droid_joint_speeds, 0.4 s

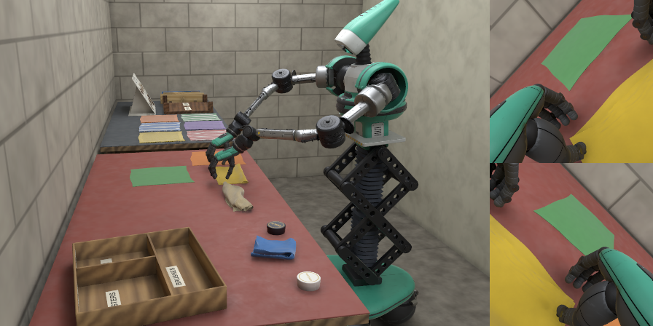R joints 91 32 -115 77 50 -31 62, 640 -122 35, 10 3 -99, 97 24 11, 33, tips 15 23 124, 21 71 126, 4 71 125, -13 72 122, -28 73 110. L joints 62 25 -70 72 34 -49 40, 649 73 34, 11 -2 -99, -97 24 -11, 33, tips 15 -23 124, 21 -71 125, 4 -71 125, -13 -72 122, -28 -74 110. Torso joints 279. Base. Camera 864 1977 641, -16 -95 -28, -99 16 0

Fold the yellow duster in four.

[0.03, -0.13, -0.08, -0.19, 0.17, 0.08, -0.09, 0.48, 0.000, -0.007, 0.000, 0.000, 0.008, 0.000, 0.000, 0.007, 0.000, 0.000, 0.007, 0.000, 0.000, 0.007, 0.000, 0.05, -0.11, 0.00, -0.20, 0.06, 0.05, -0.09, 0.48, 0.000, 0.007, 0.000, 0.000, -0.007, 0.000, 0.000, -0.007, 0.000, 0.000, -0.007, 0.000, 0.000, -0.007, 0.000, 0.001, 0.000, 0.000, 0.000]
